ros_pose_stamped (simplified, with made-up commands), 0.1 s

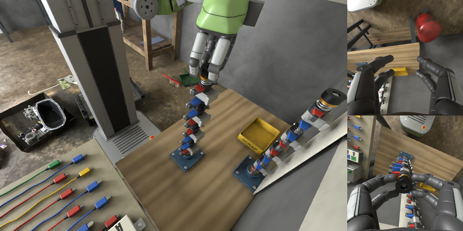R 549 12 1095, 0 0 -100, -36 93 0, 26, tips 18 -21 131, 18 20 130, -18 20 130, -18 -21 130. L 293 438 939, 44 -10 -89, 21 98 0, 50, tips 19 33 147, 18 -33 147, -18 -33 147, -18 33 147. Base. Camera 708 -250 1285, -46 48 -75, 68 74 5
right_pose: {position: {x: 0.5486, y: 0.0116, z: 1.0946}, orientation: {x: 0.183, y: -0.983, z: 0.002, w: 0.001}}
right_gripper: {position: 0.0258}
right_thumb: {thumb_x: 0.0182, thumb_y: -0.0215, thumb_z: 0.1305}
right_index: {index_x: 0.0184, index_y: 0.0203, index_z: 0.1301}
right_middle: {middle_x: -0.0184, middle_y: 0.0204, middle_z: 0.1302}
right_ring: {ring_x: -0.0184, ring_y: -0.0209, ring_z: 0.1305}
left_pose: {position: {x: 0.2933, y: 0.4384, z: 0.9395}, orientation: {x: 0.103, y: 0.968, z: -0.027, w: 0.229}}
left_gripper: {position: 0.0498}
left_thumb: {thumb_x: 0.0189, thumb_y: 0.0330, thumb_z: 0.1469}
left_index: {index_x: 0.0184, index_y: -0.0328, index_z: 0.1466}
left_middle: {middle_x: -0.0184, middle_y: -0.0329, middle_z: 0.1467}
left_ring: {ring_x: -0.0184, ring_y: 0.0327, ring_z: 0.1468}
base: {forward: 0.0000, left: 0.0000, turn_left: 0.000}

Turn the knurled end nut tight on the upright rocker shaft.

right_pose: {position: {x: 0.5469, y: 0.0109, z: 1.0941}, orientation: {x: 0.427, y: -0.904, z: 0.003, w: 0.001}}
right_gripper: {position: 0.0259}
right_thumb: {thumb_x: 0.0182, thumb_y: -0.0214, thumb_z: 0.1305}
right_index: {index_x: 0.0184, index_y: 0.0204, index_z: 0.1301}
right_middle: {middle_x: -0.0184, middle_y: 0.0201, middle_z: 0.1301}
right_ring: {ring_x: -0.0184, ring_y: -0.0211, ring_z: 0.1304}
left_pose: {position: {x: 0.2934, y: 0.4385, z: 0.9393}, orientation: {x: 0.103, y: 0.968, z: -0.026, w: 0.229}}
left_gripper: {position: 0.0497}
left_thumb: {thumb_x: 0.0189, thumb_y: 0.0331, thumb_z: 0.1469}
left_index: {index_x: 0.0184, index_y: -0.0326, index_z: 0.1467}
left_middle: {middle_x: -0.0184, middle_y: -0.0331, middle_z: 0.1470}
left_ring: {ring_x: -0.0184, ring_y: 0.0329, ring_z: 0.1469}
base: {forward: 0.0001, left: 0.0000, turn_left: 0.000}
